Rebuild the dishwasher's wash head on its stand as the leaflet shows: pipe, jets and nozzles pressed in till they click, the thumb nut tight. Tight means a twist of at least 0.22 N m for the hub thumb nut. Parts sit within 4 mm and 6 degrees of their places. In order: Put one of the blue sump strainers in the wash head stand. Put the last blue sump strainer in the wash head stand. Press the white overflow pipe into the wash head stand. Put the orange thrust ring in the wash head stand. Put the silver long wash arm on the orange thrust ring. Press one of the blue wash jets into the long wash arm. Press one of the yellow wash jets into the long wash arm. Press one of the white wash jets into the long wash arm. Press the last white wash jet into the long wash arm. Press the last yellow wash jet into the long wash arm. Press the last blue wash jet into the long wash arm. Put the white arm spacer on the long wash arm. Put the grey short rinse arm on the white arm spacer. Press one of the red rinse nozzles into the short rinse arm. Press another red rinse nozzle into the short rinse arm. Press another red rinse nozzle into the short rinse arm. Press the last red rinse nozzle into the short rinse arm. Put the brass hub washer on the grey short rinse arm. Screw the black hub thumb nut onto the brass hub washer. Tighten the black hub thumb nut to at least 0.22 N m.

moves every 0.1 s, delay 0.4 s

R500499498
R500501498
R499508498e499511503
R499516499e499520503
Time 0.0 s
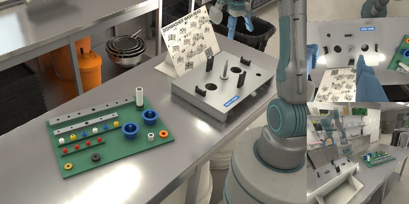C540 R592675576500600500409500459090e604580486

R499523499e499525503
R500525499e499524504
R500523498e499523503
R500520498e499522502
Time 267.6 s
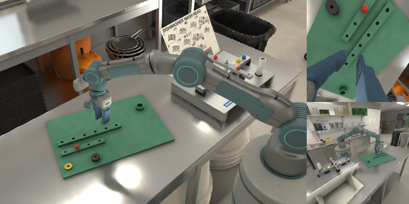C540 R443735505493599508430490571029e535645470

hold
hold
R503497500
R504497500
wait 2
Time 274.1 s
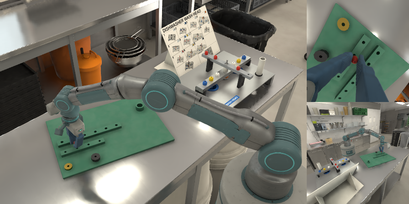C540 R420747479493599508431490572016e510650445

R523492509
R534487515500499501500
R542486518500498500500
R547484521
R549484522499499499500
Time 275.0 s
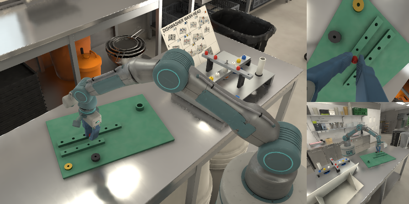C540 R437741487492599508430489570016e520632449

R550486522500499499500
R550486522500498499500
R550486522
R549486522500498500500
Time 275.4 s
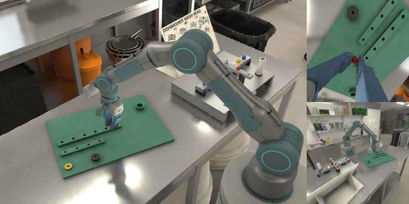C540 R456736496492599507428489569016e533618453

R549486523
R550487523500499499500
R550487522500498499500
R550487522500498499500
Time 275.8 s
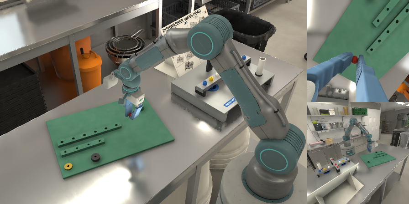C540 R479730506492599507426489566016e545609456

R550487522
R550488522500499499500
R550489522500498499500
R549489522500498499500
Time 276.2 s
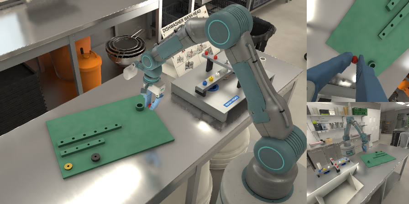C540 R497726515491599507425489565016e558602459

R549489523500498500500
R549488523
R550489522500499499500
R550490522501498499500
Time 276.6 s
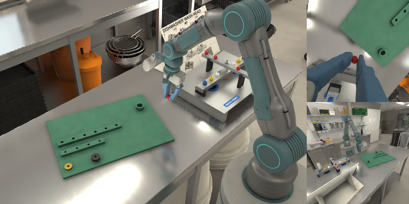C540 R521720526491599506423489563016e570597460

R549490523501498499500
R549491523
R549492523500499499500
R550493522500498499500
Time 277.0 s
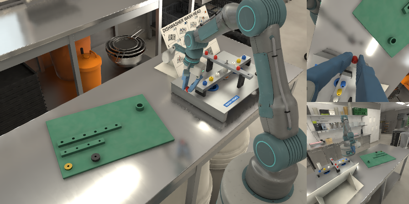C540 R542716536491599506421489561016e580595462

R549492522
R549493522500498500500
R549494522
R550496522501498499500
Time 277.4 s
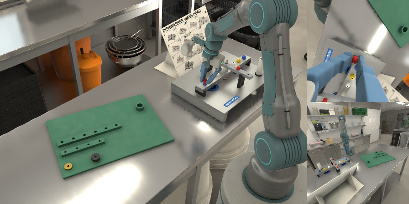C540 R563713546491599506420489559016e588595465

R549497522
R548499522500498499500
R548502522
R546505521501499500500
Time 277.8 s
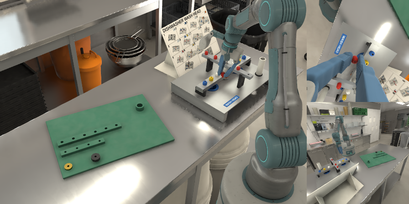C540 R584710555490599505418489556016e597597470

R539507517501499500500
R529507513501499499500
R518506508
R509504503
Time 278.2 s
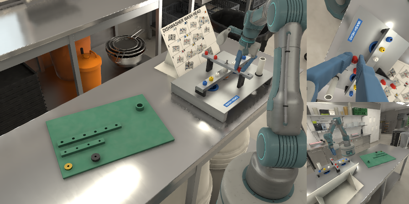C540 R606710565491599505417489554016e606603477

R503501500
hold
hold
hold
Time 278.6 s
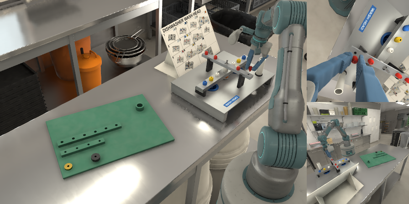C540 R619714572490599505416489553016e612608483

hold
R499499498
R497499498
R497499498
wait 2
R499499498
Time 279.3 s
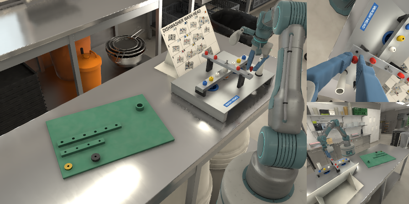C540 R620714572491599506416489553016e612608484

R496500494
R492501491500499500500
R493502492
R497503496
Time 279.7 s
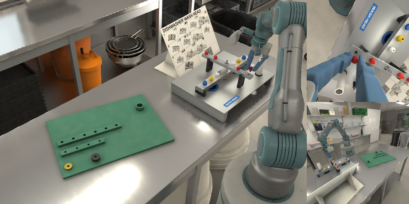C540 R619715572491599506416489553016e612608484

R500504499
R500504499
R499503498
R499502498500499500500
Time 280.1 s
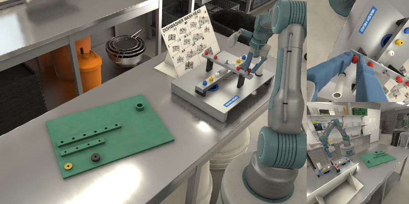C540 R617716569491599506415489552016e611607482

R499502498500492500500
R499502497500485500500
R499501497500481500500
R499501497500480500500
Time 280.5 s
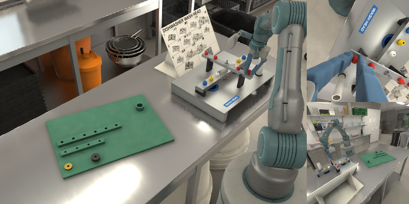C540 R617718570491599506415489552016e611608483

R499501497500480500500
R499502497500480500500
R500502497500480500500
R500502497500480500500
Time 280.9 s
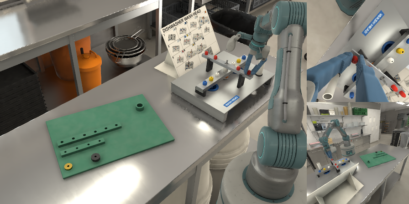C540 R617718569490599503406489532016e611608484

R500502497500480500500
R500502497500480500500
R500503497500480500500
R500503497500480500500
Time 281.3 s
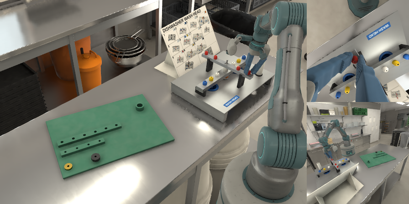C540 R617719568490599501401490504016e611609485

R500503497500480500500
R500503497500480500500
R500503497500480500500
R501503497500480500500
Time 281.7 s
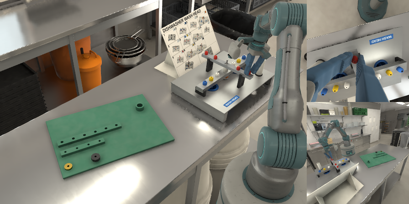C540 R617719568490599498404490475016e611610486

R501502497500480500500
R501502497500481500500
R500501498499487500500
R500500498
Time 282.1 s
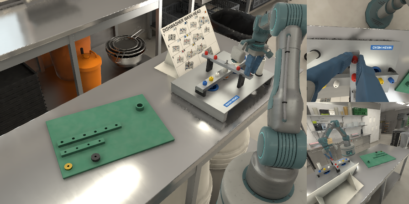C540 R618720567491599495415490448016e611611487

hold
hold
R500498499
R500496499
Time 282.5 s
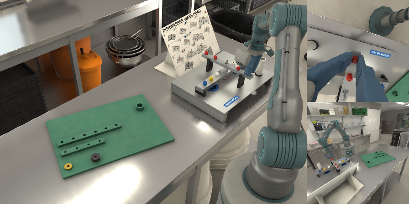C540 R618720567492599492428489431016e611612488

hold
R500496498
hold
hold
hold
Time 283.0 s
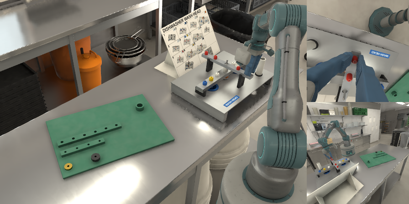C540 R618719567492599492428489431016e611612488

R499500499
R499501499501500500514
R499501499501500500513
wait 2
R500497498
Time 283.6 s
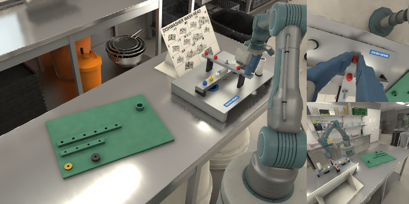C540 R618719567492599492428489431016e611612487

R499490498
R497481497
R492477494500502500500
R485478490500503500510
